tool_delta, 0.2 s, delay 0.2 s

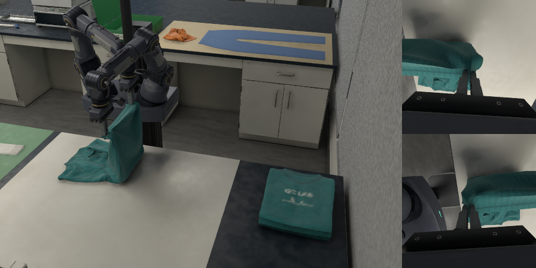R -313 851 1636, 0 100 0, -26 0 -96, 4. L -382 853 1376, 0 100 0, -26 0 -96, 5. Base. Camera 1128, 0 53 85, 100 0 0

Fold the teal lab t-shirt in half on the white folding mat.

R499500500500500500496 L499500500500500500495 B500500500
